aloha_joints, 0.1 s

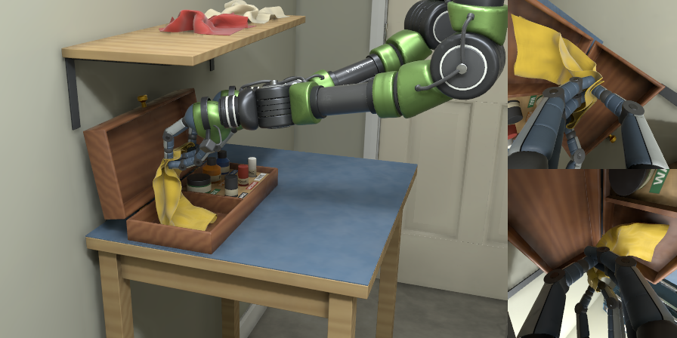R joints -35 9 64 -126 -25 -34, 615 96 162, 67 37 -65, -70 3 -71, 0, tips 0 1 143, 12 -3 145, -12 7 148. L joints -8 -5 84 -98 -21 -60, 615 191 166, 71 -4 -71, 66 40 64, 0, tips 0 6 145, 12 -5 147, -12 -6 147. Torso joints 839. Base. Camera 92 1270 559, 30 -90 -33, -95 -31 0
[-0.147, -0.090, 1.463, -1.715, -0.374, -1.046, 0.00, 0.000, 0.006, 0.145, 0.012, -0.005, 0.147, -0.012, -0.006, 0.147, -0.616, 0.153, 1.112, -2.196, -0.437, -0.602, 0.00, 0.000, 0.001, 0.143, 0.012, -0.003, 0.145, -0.012, 0.007, 0.148, 0.839, 0.000, 0.000, 0.000]

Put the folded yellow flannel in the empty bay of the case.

[-0.140, -0.011, 1.354, -1.682, -0.366, -1.080, 0.00, 0.000, -0.023, 0.127, 0.012, 0.019, 0.134, -0.012, 0.019, 0.133, -0.581, 0.233, 0.972, -2.276, -0.424, -0.496, 0.00, 0.000, 0.021, 0.129, 0.012, -0.021, 0.134, -0.012, -0.016, 0.134, 0.839, 0.000, 0.000, 0.000]
